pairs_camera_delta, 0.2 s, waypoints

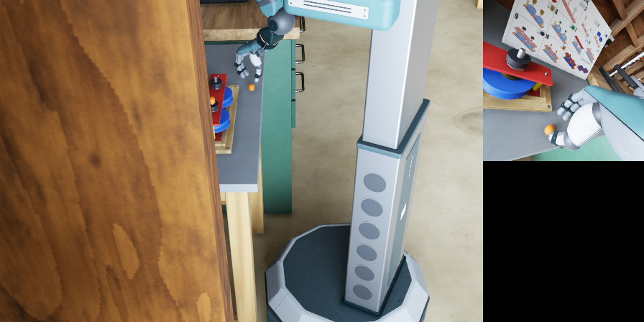R 27 -260 1803, 6 78 63, -74 -39 55, 33, tips 15 23 124, 23 71 125, 6 70 125. Base. Camera 1847, -6 -77 -63

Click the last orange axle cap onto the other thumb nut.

position x=+0 y=+5 z=+4 rotation rx=-0.1 ry=-0.5 rz=-0.1 grip=+1 thumb thumb_x=+0 thumb_y=+0 thumb_z=+0 middle middle_x=+1 middle_y=+0 middle_z=+0 | base forward=+0 left=+0 turn_left=+0.0
